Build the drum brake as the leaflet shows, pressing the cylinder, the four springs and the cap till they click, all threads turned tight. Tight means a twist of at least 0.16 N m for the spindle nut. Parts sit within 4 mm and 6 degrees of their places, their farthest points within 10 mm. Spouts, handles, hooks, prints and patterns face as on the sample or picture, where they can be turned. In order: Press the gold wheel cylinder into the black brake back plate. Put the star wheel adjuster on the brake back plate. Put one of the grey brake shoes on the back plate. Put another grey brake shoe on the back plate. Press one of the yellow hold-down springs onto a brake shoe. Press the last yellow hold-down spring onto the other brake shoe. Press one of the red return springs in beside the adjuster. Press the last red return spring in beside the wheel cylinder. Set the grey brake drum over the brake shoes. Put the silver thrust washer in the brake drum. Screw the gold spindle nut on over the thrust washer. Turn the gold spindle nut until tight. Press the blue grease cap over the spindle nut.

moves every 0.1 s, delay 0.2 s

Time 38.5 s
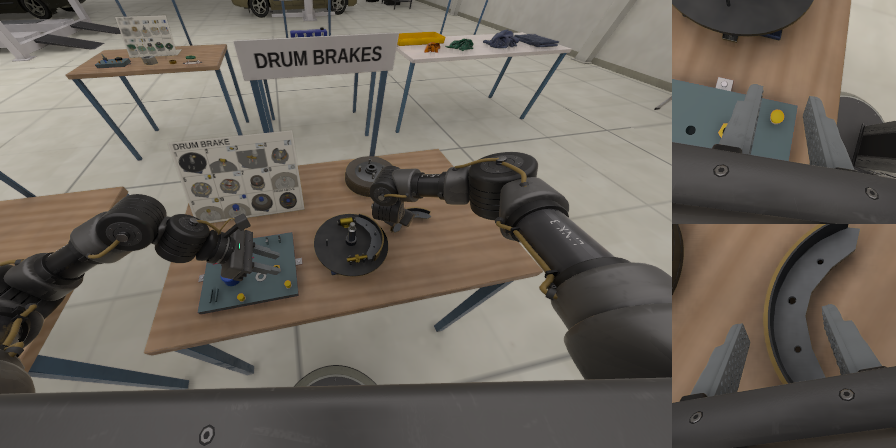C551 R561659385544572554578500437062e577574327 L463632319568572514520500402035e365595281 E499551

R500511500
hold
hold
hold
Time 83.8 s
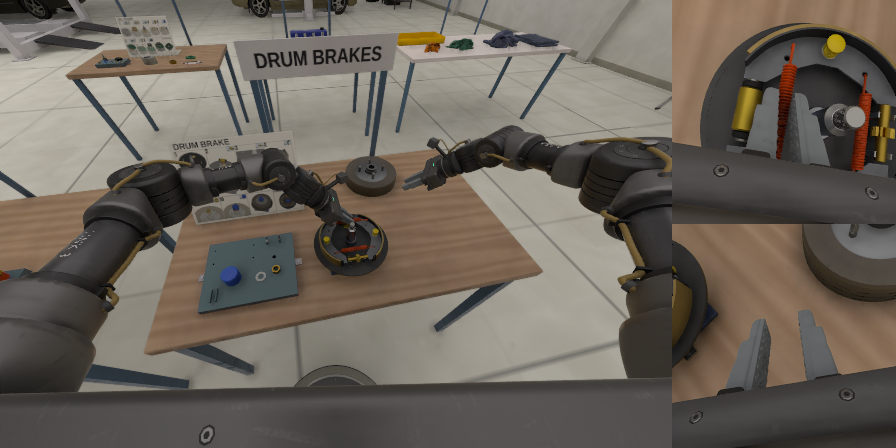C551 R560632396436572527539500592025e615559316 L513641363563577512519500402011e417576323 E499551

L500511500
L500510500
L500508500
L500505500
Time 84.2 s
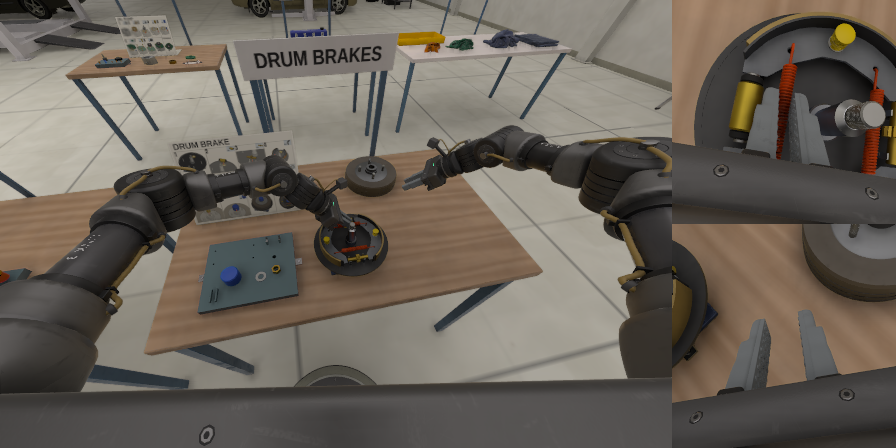C551 R560632396436572527539500592025e615559316 L513645363563577512519500402011e418578323 E499551

hold
hold
hold
L500507499
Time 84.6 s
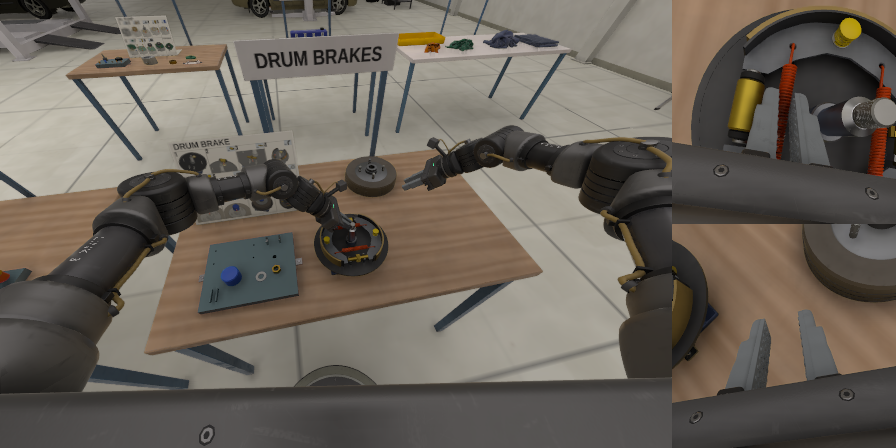C551 R560632396436572527539500592025e615559316 L513647363563576512519500402011e418579323 E499551

L500512499
L500517499
L500520499500500501500
L501521499
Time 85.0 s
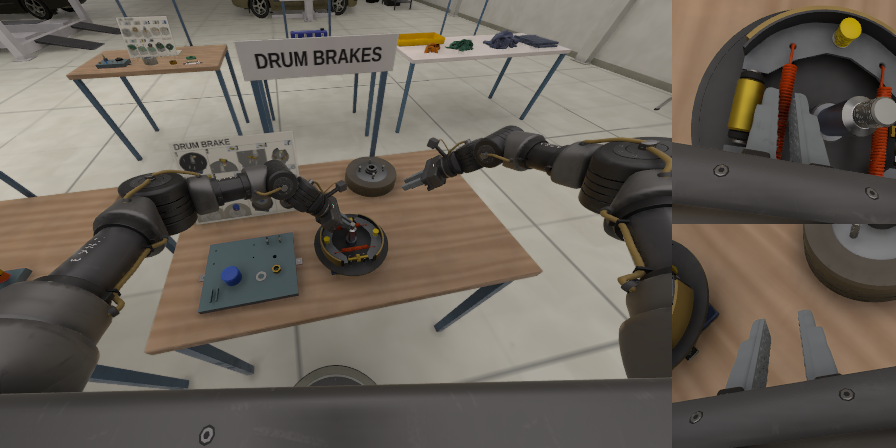C551 R560632397436572528539500592025e616559317 L513648364564576513519501402011e419580324 E499551

L501520499
L501515499
L501510499
L501504499
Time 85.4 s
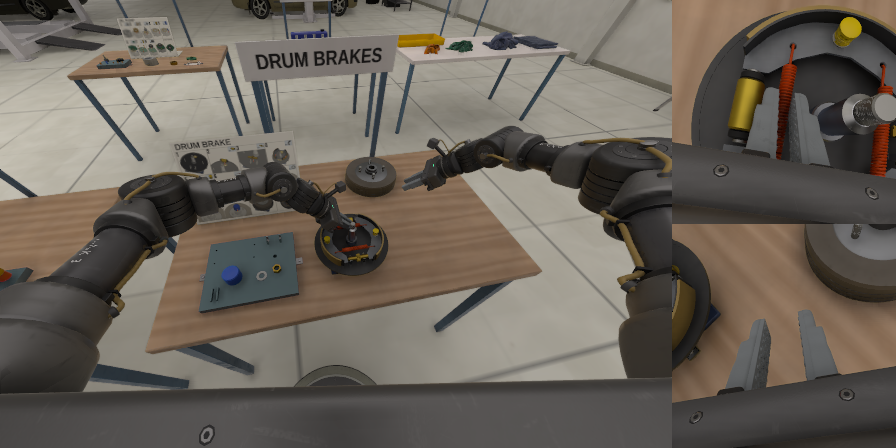C551 R560632397436572528539500592025e616559317 L513648364564575514519502402011e418580324 E499551

L501500499
L501499499
hold
hold
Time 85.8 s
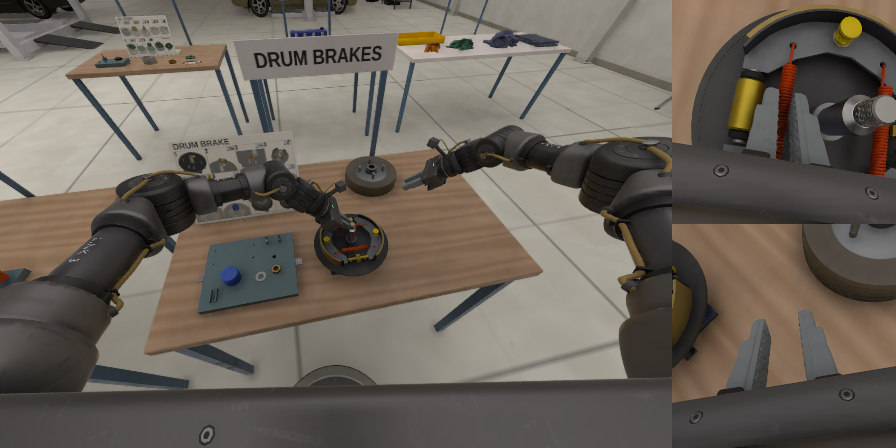C551 R560632396436572527539500592025e615558315 L513647363564576513519501402011e418579322 E499551

L501498499499500501510
L501498499499500501506
hold
L501499499500500500500
hold
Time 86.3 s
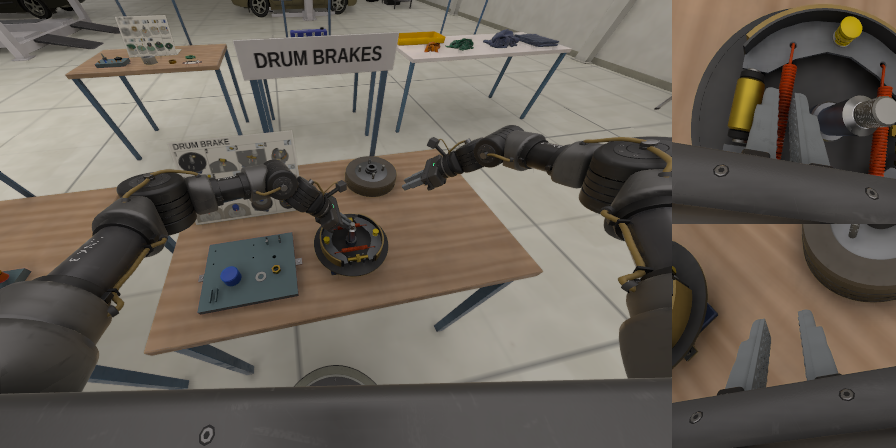C551 R560632396436572527539500592025e615558315 L513647363563576512519500402013e418579322 E499551

hold
L499500501
hold
hold
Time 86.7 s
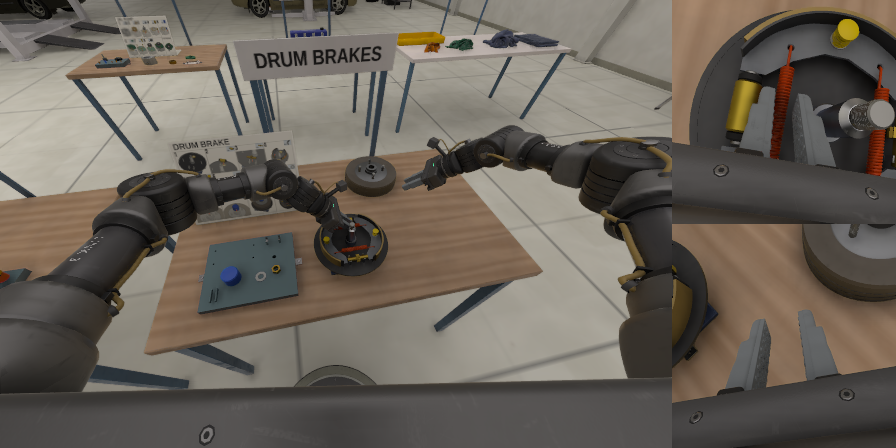C551 R560632396436572527539500592025e615559316 L513647363563576512519500402017e418579323 E499551

hold
hold
L500493500
L500485501500499500508
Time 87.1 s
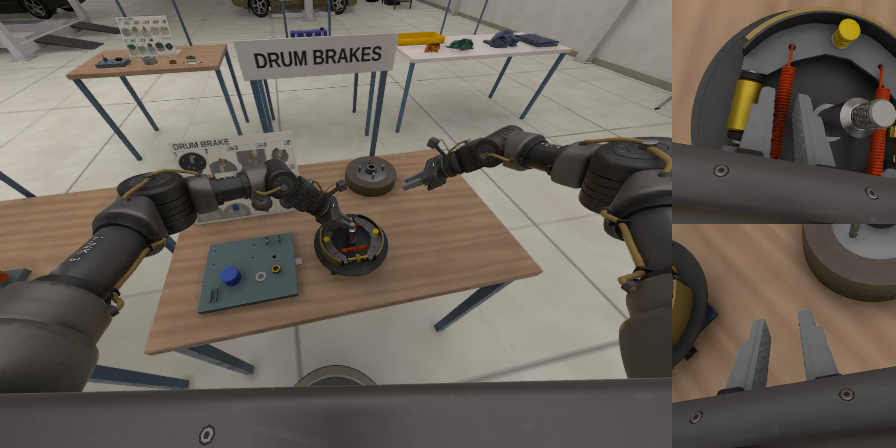C551 R560632396436572527539500592025e615559316 L513647363563576512519500402017e418579323 E499551

L503475506500496500500
L506468513500493499500e503481505
L510463523501489498500e509477507
L513460531501487498500e515478507
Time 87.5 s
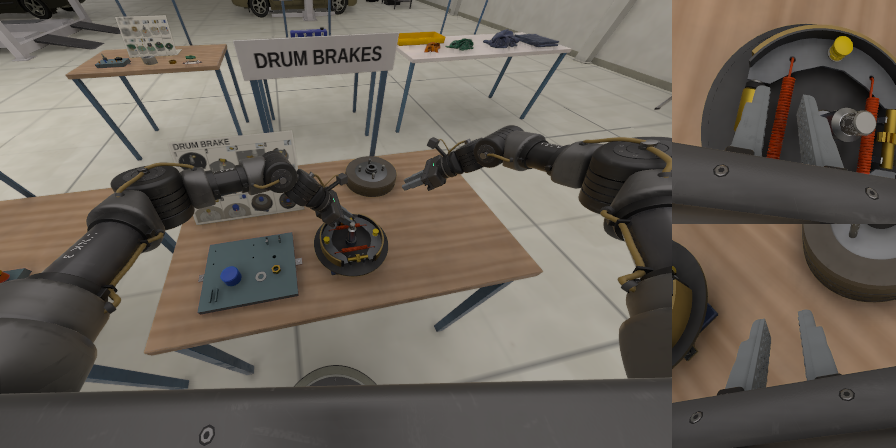C551 R560632396436572527539500592025e615559316 L515638366563576515524500403025e418574324 E499551

L516460536501486498500e522478507
L517461537501486497500e524479506
L516464537501486497500e528481506
L515468536501487498500
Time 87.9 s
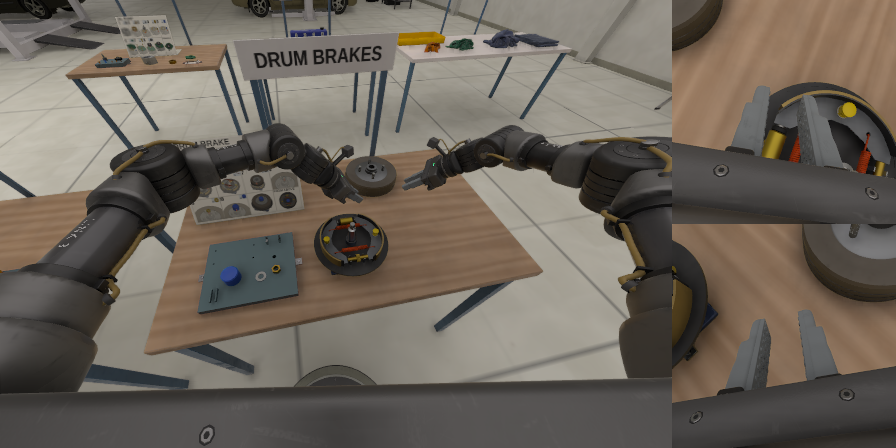C551 R560632396436572527539500592025e615558316 L520622379561574528541500409025e426565327 E499551

L512480529501490499500
L509491520501493499500
L504498510501496499500
hold
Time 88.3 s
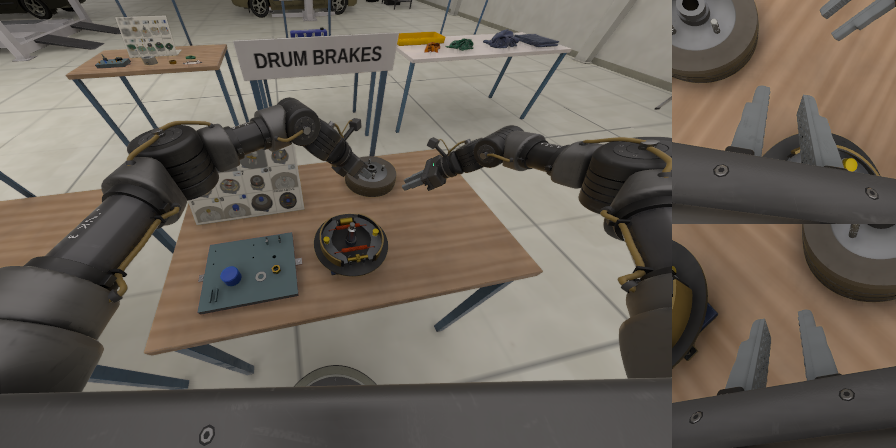C551 R560632396436572527539500592025e615559316 L525614391558572537554500416025e436560328 E499551

L499500501
hold
hold
B503500500
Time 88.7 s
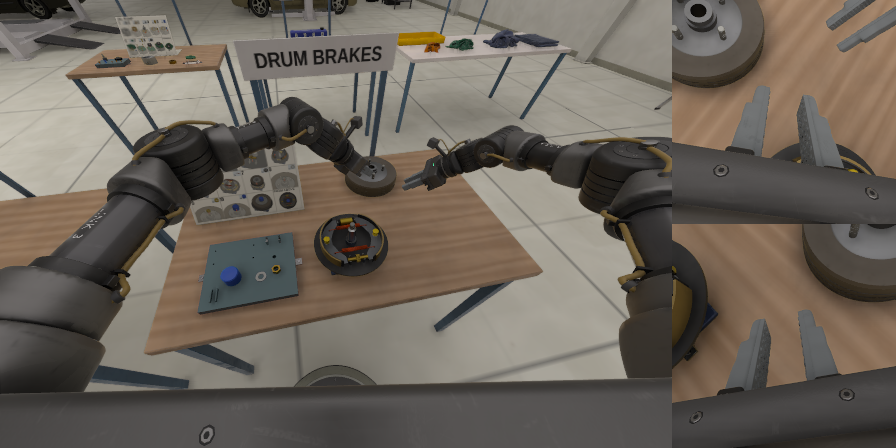C551 R560632396436572527539500592025e615559316 L526614392558572538555500417025e437560328 E499551

B512500500
B524500500
B536500501
B546500502
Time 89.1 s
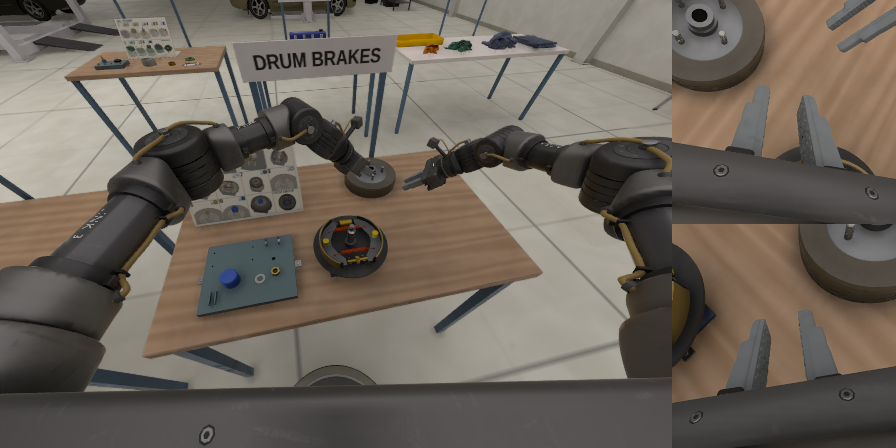C551 R560631397436572528539499592025e615559318 L526613393558572539555501417025e437560329 E499551

B553500502
B556500501
B556500500
B553500499
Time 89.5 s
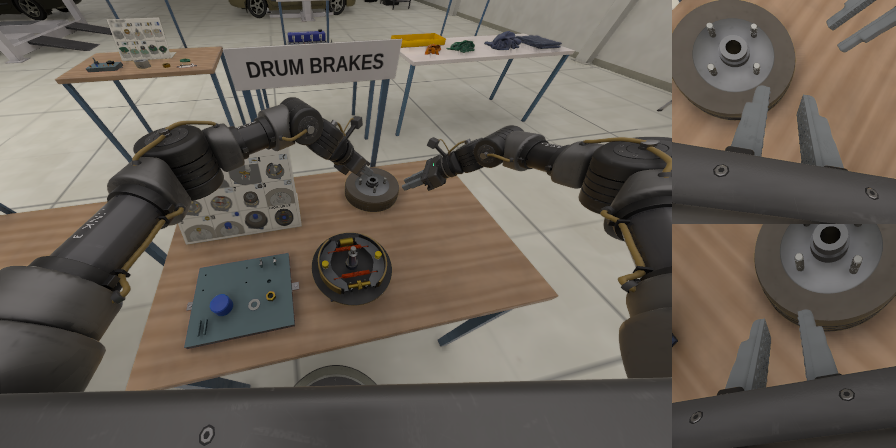C552 R560632396436572527539500592025e615559315 L526614392558572538555500417025e437560327 E499551

B547500499
B540500499
B529500500
B515500500
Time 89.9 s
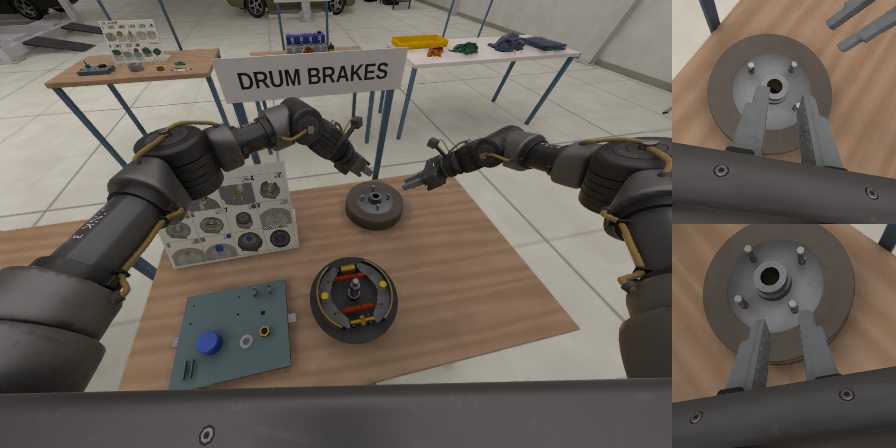C552 R560632396436572527539500592025e615558315 L526614392558572538555500417025e437560327 E499551

hold
hold
hold
hold
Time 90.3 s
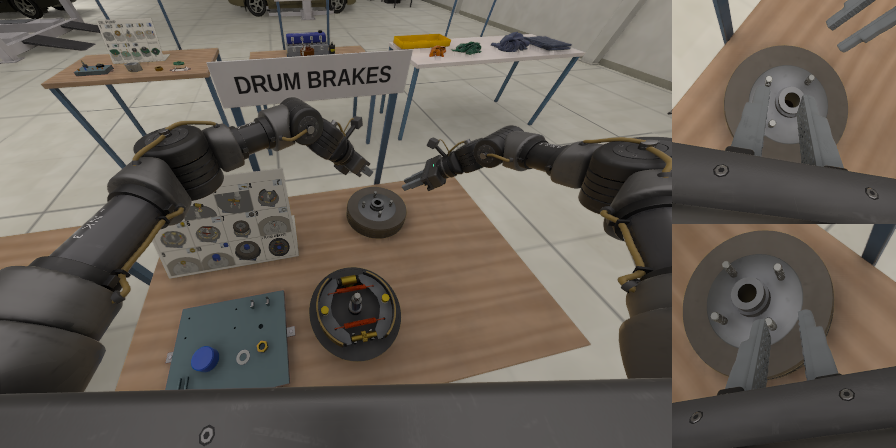C552 R560632396436572527539500592025e615559315 L526614392558572538555500417025e437560327 E499551

hold
hold
hold
hold
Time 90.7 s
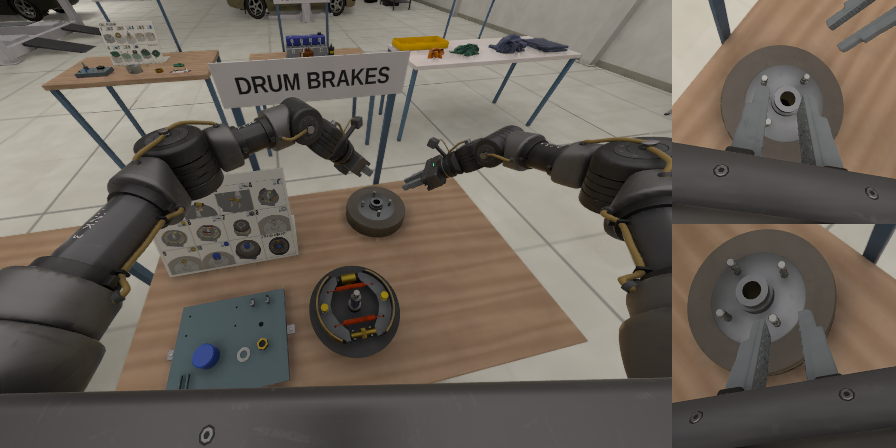C552 R560632396436572527539500592025e615558315 L526614392558572538555500417025e436560327 E499551

R494500497500498500500 L499506498
R487505498500497500500 L499517500
R480514499500494500500 L499532503
R476519498500493500500 L500542503
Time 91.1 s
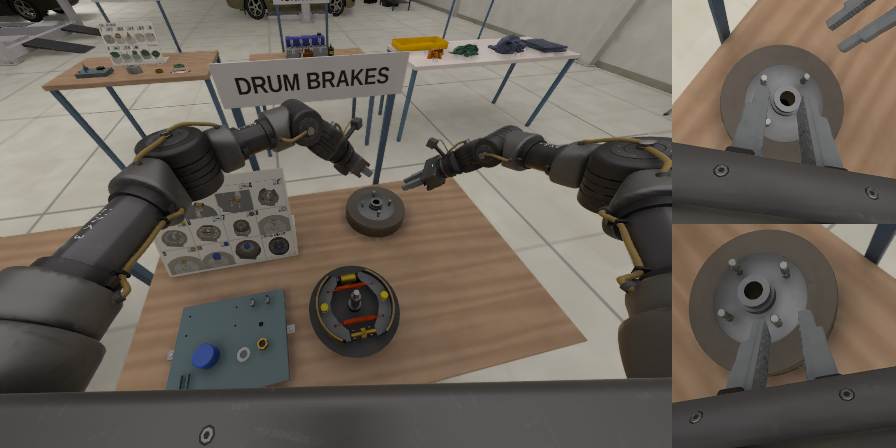C551 R558633396436572526538500593025e614559317 L526617392558572538555500417025e437562328 E499551

R482519497500493500500 L499547502
R490515497500495500500 L499545500
R497509498 L500535499
L501524499
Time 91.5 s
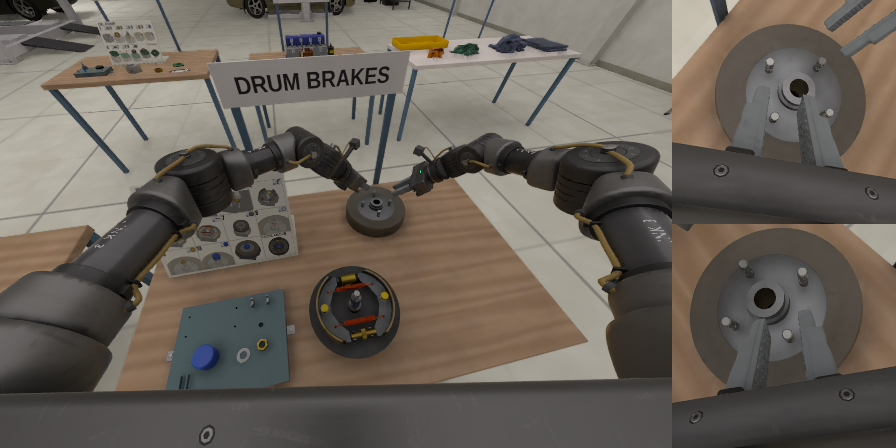C551 R551640395434572520529500596025e608563319 L526634393558572538555500417025e439572326 E499551

L500513500
hold
hold
hold
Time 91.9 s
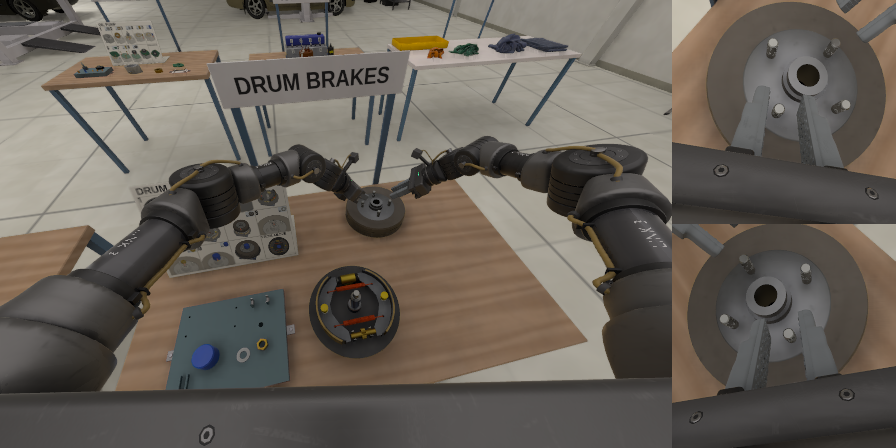C551 R551641395433572520529500596025e607564320 L526641393558572538555500417025e441576325 E499551

R500500500
R500501500 L500500500
R497506500500499500500 L503505502
R495512500 L506511503
R495519500 L506518502
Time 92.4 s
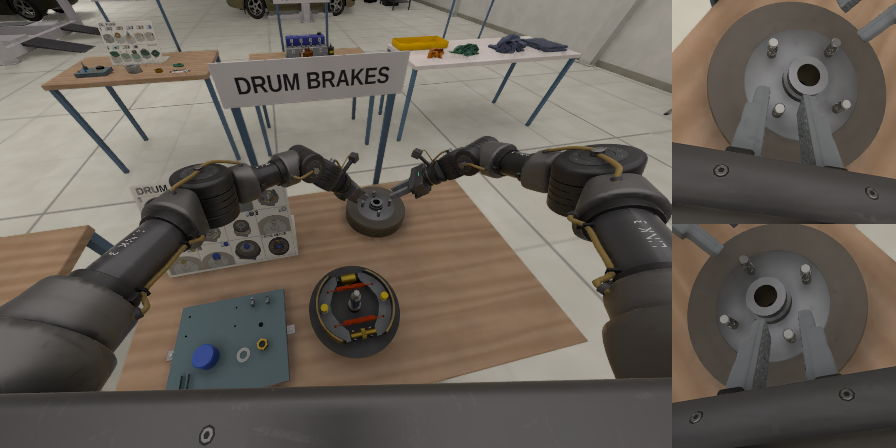C551 R551641395433572520529500596025e607564320 L526641393558572538555500417025e441576325 E499551

R498523501 L503523501
R499521500 L501521500
R499514500 L500515500
R500507500
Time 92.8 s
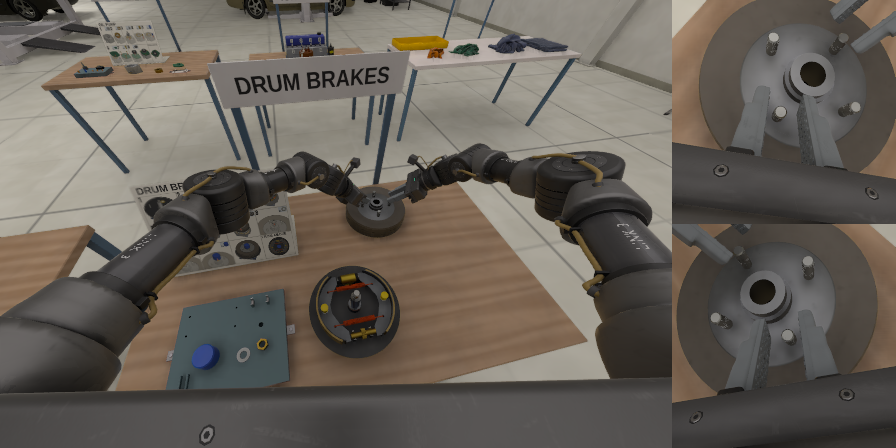C551 R549649395433572519528500596025e602570321 L528648394558572538555500417025e447581323 E499551

L500502499
hold
R500500499501500500475 L500500500500499500475
hold
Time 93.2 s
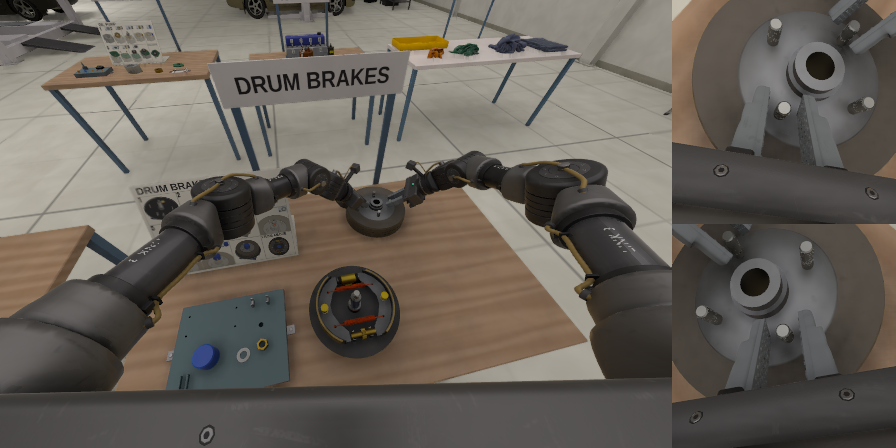C551 R549652395433572519528500596025e602572321 L528651394558572538555500417025e447582323 E499551

R500500500500500500500
hold
hold
hold
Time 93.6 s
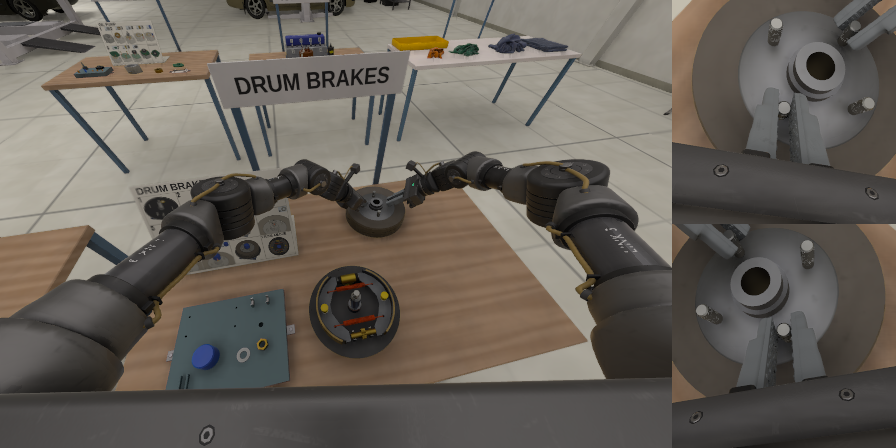C551 R549652395433572520528499596011e602572321 L528651394558572539556500417011e447582323 E499551

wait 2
R499493500 L500493499
R499485499 L500485499500501500500
R496474495500503500500 L497475497500503500500
R492463489500506500500 L493463492501506500500
R486455477502509500500 L487456483502510500500
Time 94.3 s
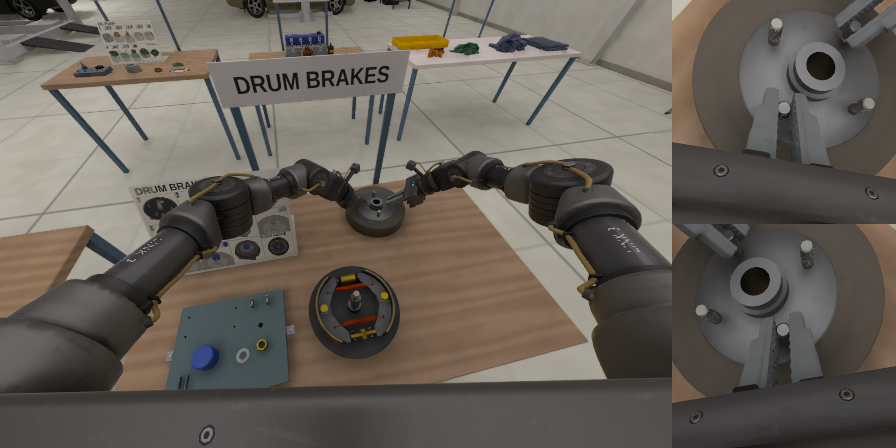C552 R549651394433572519528500596011e603571319 L527651393558572539556500417011e446581322 E499551

R483449465502511501500 L483455474502513499500
R480450460501512501500 L479453470502515499500
R479453460501512502500 L478455470501514499500
R479459462501512502500 L479461472501514500500
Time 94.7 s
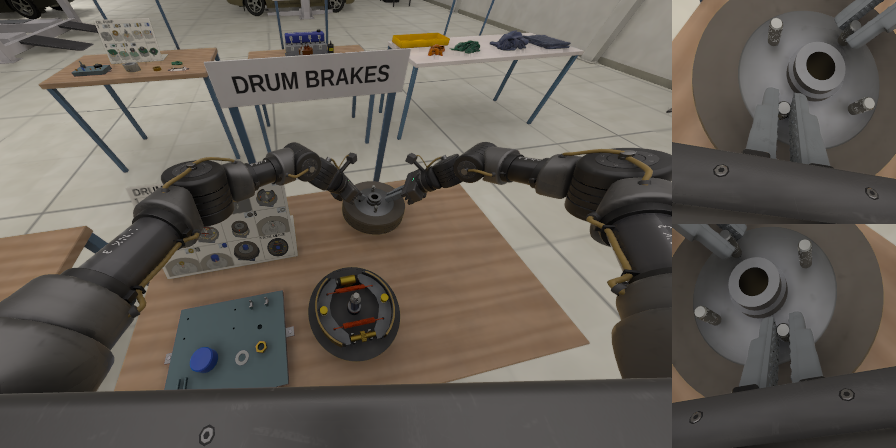C552 R544638385439573529543500590011e618560312 L522637387563572529543499410011e431571324 E499551

R479463463501512502500 L480465473501514500500
R479463462501512502500 L480465472501514500500
R478463460501512502500 L480465470501514500500
R477464458501512501500 L480466468501514500500
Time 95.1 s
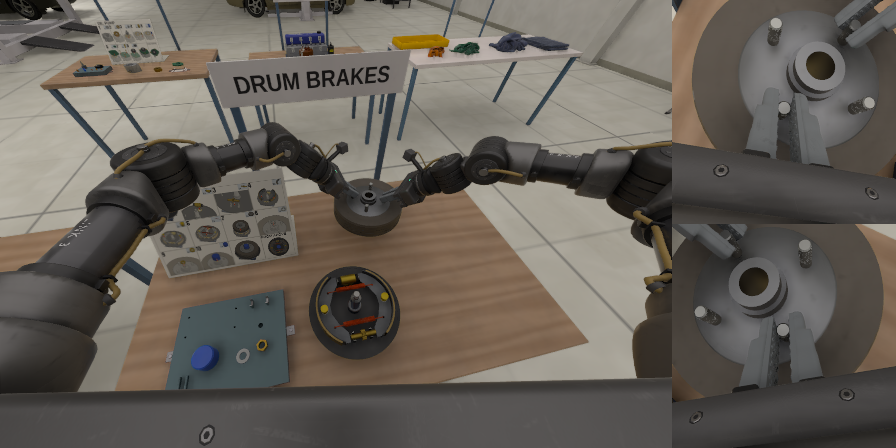C552 R536625371445573540559500581011e624554308 L515624377567572517525499403011e419563324 E499551

R477465458501512501500e486477510 L480467468502514500500
R477469460501512501500e477471514 L481470470502514500500
R479474463501511501500e471471516 L483476472501512500500
R484482471501508501500e472476514 L487484478501509500500
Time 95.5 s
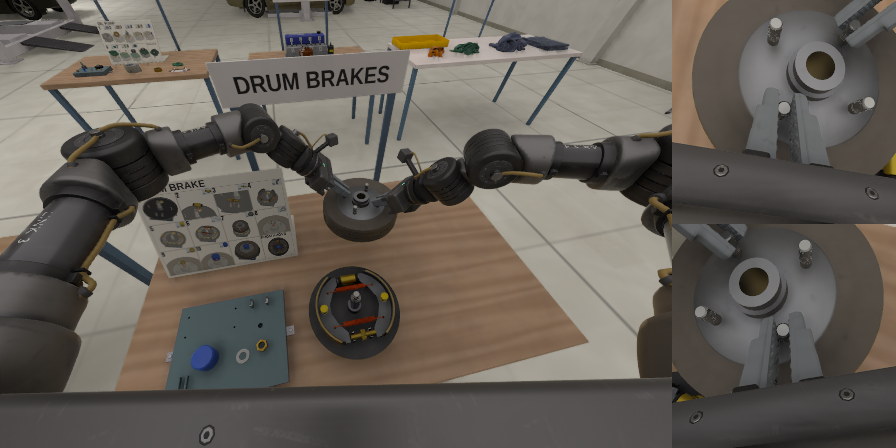C552 R528615358452573549571500570011e621549311 L509615367569572506509499400011e411558324 E499551

R489489479502505501500e478484510 L491491484501506500500
Re490492504 L495494491
R499493494e499497500
Re502498499 L500494497501501500500
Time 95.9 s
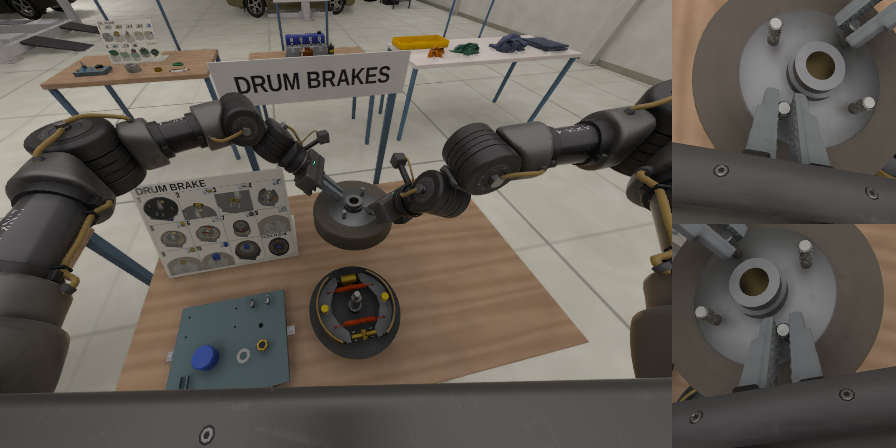C552 R522610347460573555580499560011e610540317 L504610359570572496496499400011e406554322 E499551

Re502498499 L500494497
Re502498499
R499492495502499502500e503499498
Re503499498
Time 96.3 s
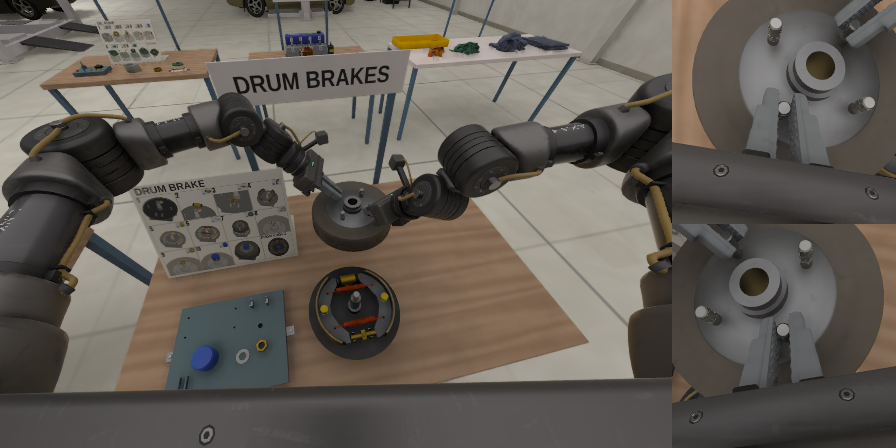C552 R522610347460573555580499559011e608539317 L503610359569572496495499400011e405554321 E499551

Re503499498
Re502499499
Re502499499
Re502499499
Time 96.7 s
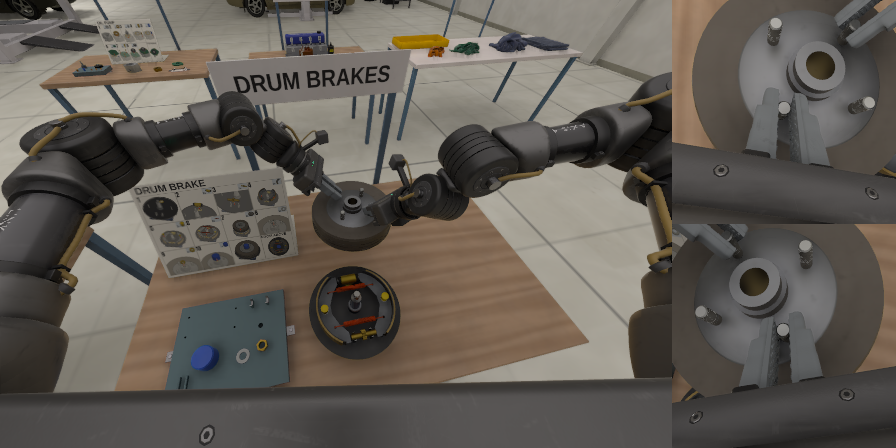C552 R522610347460573556580499559011e609539317 L503610359569572496495499400011e406554322 E499551

R499491493502498502500
R499491492e500496499
R499491492e500495499
hold
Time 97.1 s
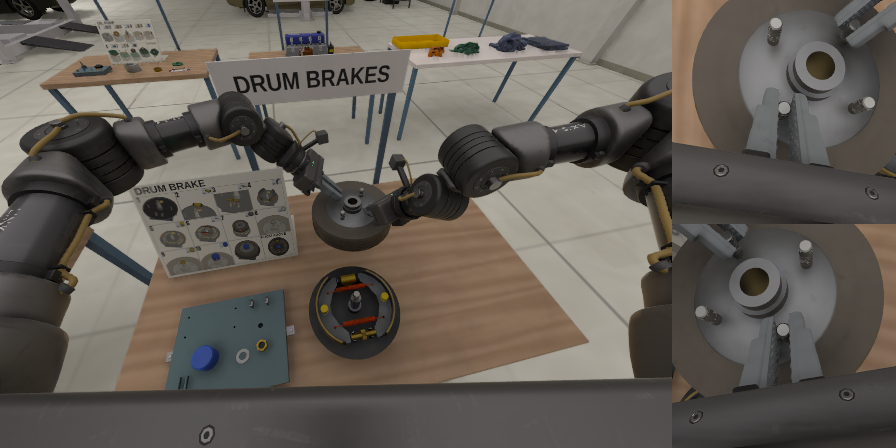C552 R522610346459572555580499560011e609539317 L503610359569572495494499400011e406554322 E499551

hold
hold
hold
B494500500
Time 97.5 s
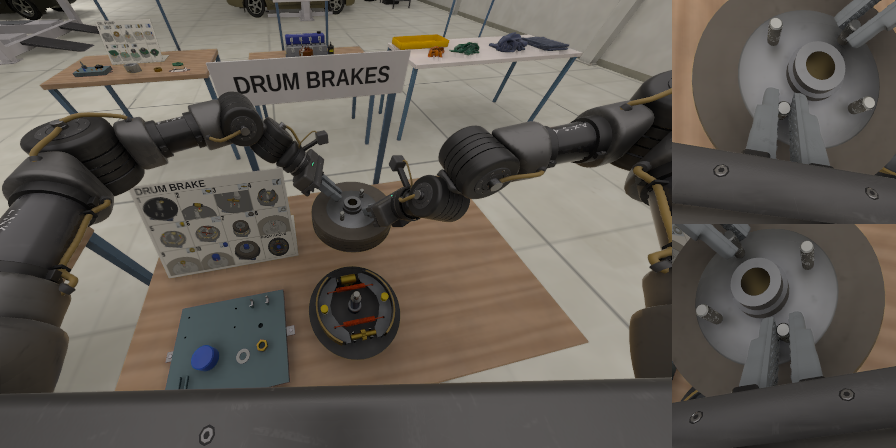C552 R521610346459572555580499560011e609538317 L503610358569572495494499400011e406554322 E499551

B483500500
B469500500
B457500500
B448500500
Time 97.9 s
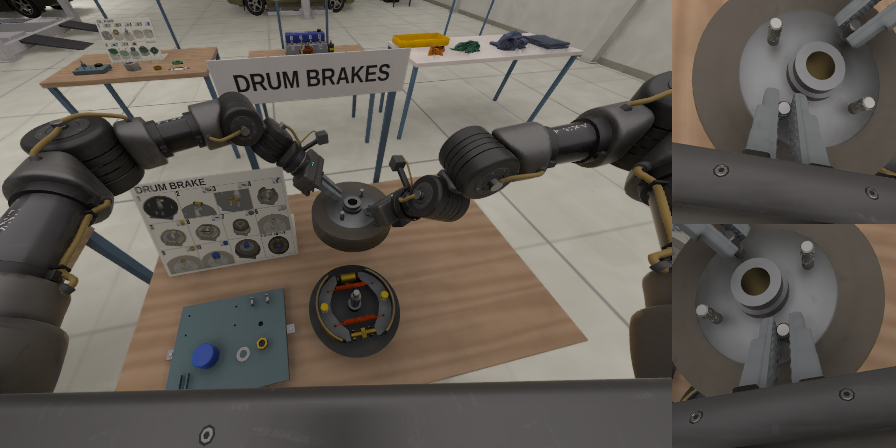C552 R521610346459573555580500560011e609538315 L503610358569572494494498400011e406554319 E499551

B442500500
B440500500
L498492485502500500500 B442500500
B448500500
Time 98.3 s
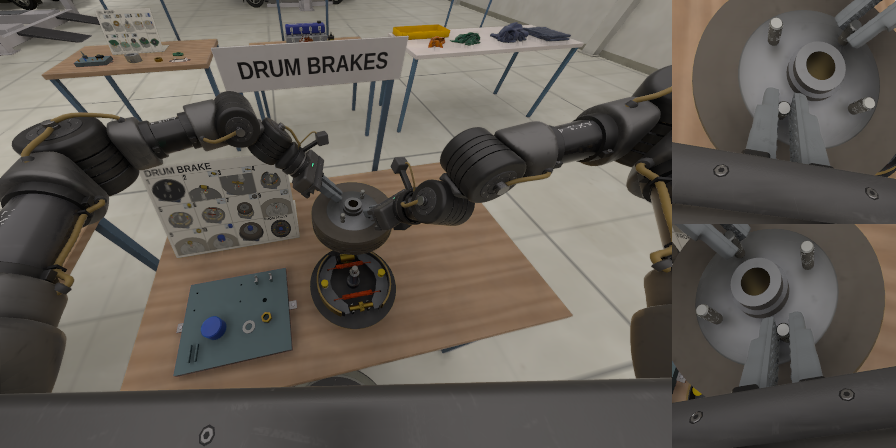C553 R522610340459573555580500560011e607536305 L504610352569572495494498400011e403554308 E499551

L499496499 B457500500
R500496507500500502500 B469500500
B483500500
R500502514
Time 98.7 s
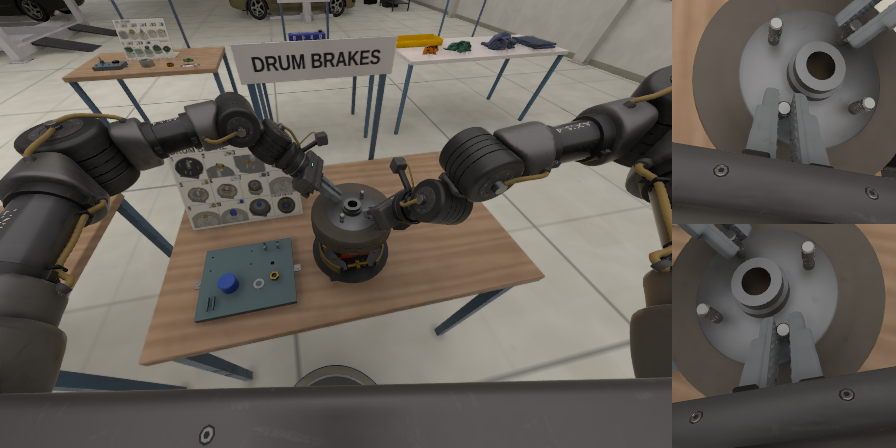C551 R521607347459571557580498560011e609538321 L503607359569572496494500400011e405554326 E499551

hold
hold
hold
hold
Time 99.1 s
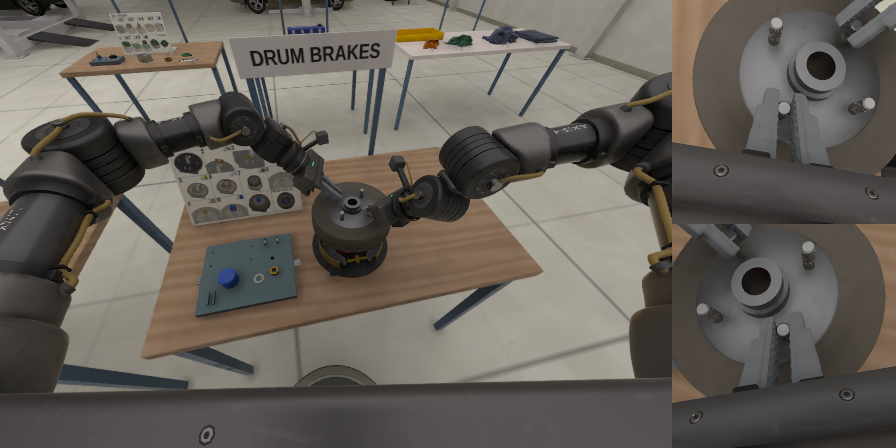C552 R521611345459573555580500560011e609538314 L503611358569572494494498400011e406554319 E499551

hold
hold
hold
hold
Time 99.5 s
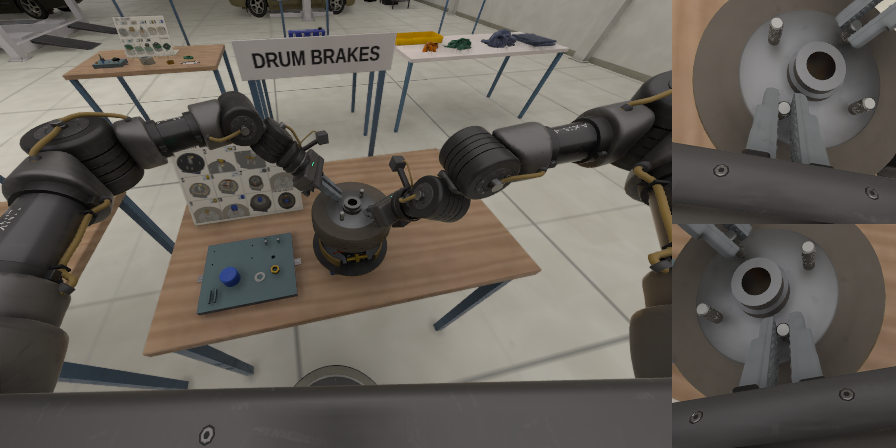C551 R521609346459572556580499560011e609538319 L503609359569572495494499400011e406554324 E499551

hold
hold
R502498491 L500498492501500500500
R503506492502500502500 L501506493
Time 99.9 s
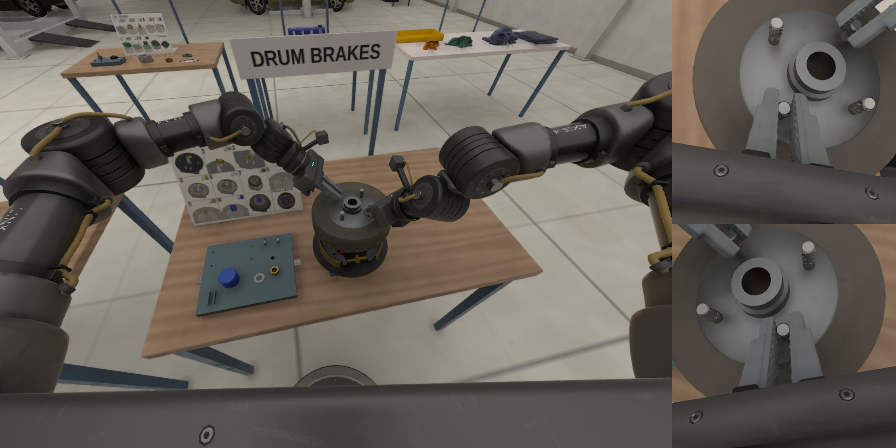C552 R521610346459572555580499560011e609538316 L503610358569572495494499400011e406554321 E499551

R503512494 L501513496501501500500
R502512496 L500513498
R501512495 L499514497
R500513494 L498514495
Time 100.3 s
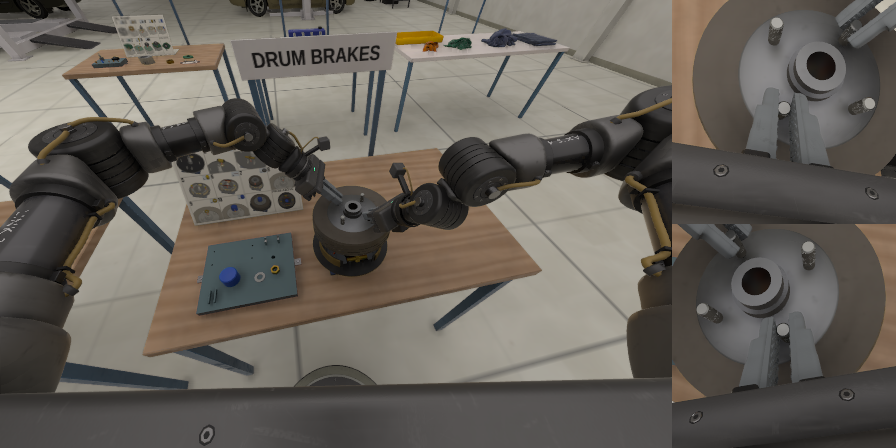C552 R522615345458571556580499560011e610545317 L504615358569573495493499400011e406557322 E499551

R500514494 L498515495
R501516495 L498517496
R501519496 L499520497
R501520496 L499521497
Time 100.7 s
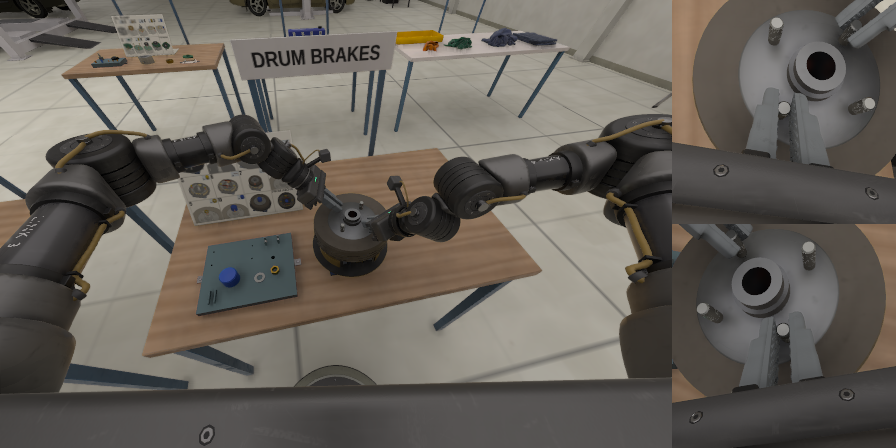C552 R522624345458571556580499561011e612556317 L504623358569573495493499400011e408563322 E499551

R502518495 L499520496
R502511495 L499512496
R501505495 L499506496
R501502495 L499503496
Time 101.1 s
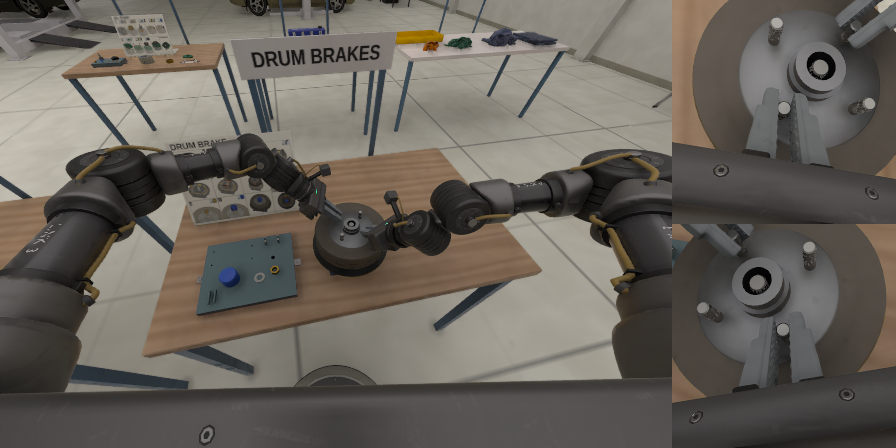C552 R522634345457571556579500561011e614566314 L504634358569572495493499400011e409568321 E499551

R502498496 L499499497
Re495488505
Re494486506
Re494486506
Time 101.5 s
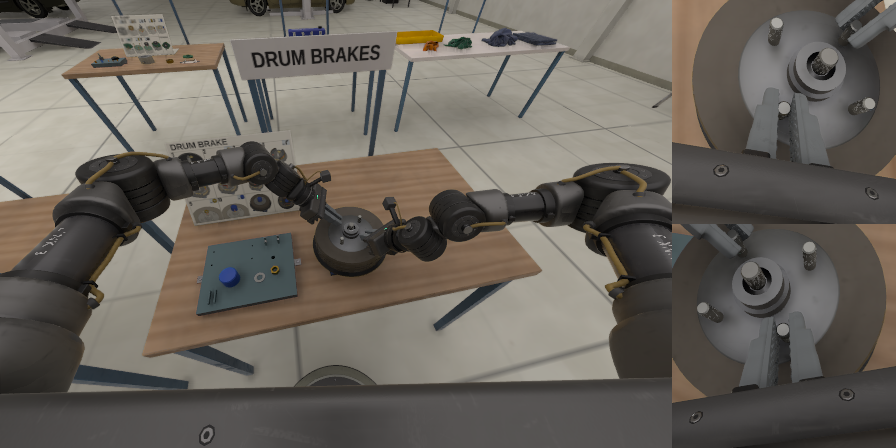C552 R522637345457571556579500561011e615569313 L504637358569572495493499400011e409570321 E499551

Re494486506
Re494486506
Re494486506
R501497497500502499511e492491505 L500497497501500500511
Re495491506
hold
R501497497
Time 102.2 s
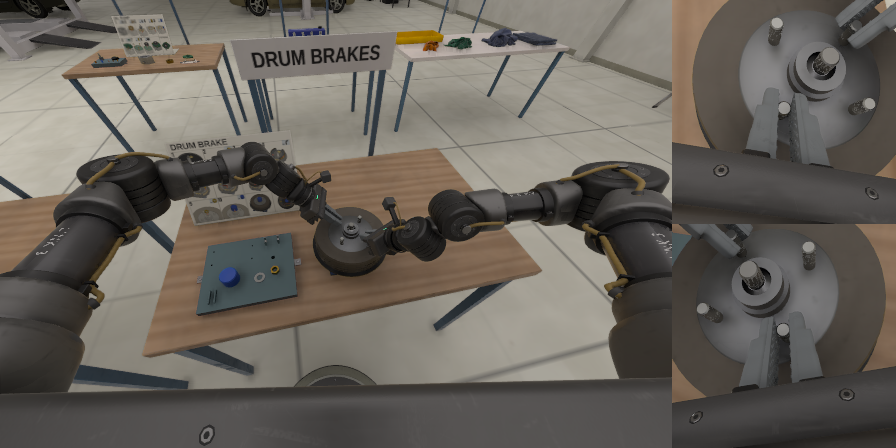C552 R522637346459572556580499560011e614568315 L505636358569572495493500400019e410570322 E499551

hold
hold
hold
L499500499
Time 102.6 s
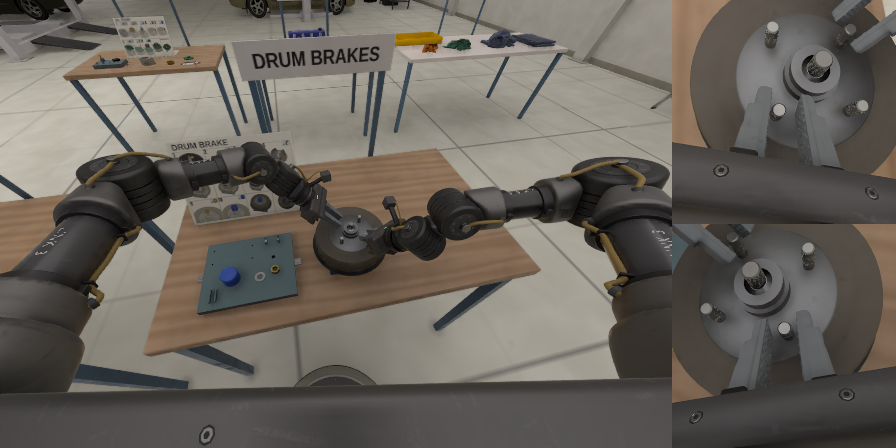C551 R522637346459571557580499559022e613567316 L504636358569572495493500400022e409570322 E499551

hold
hold
hold
L500500500
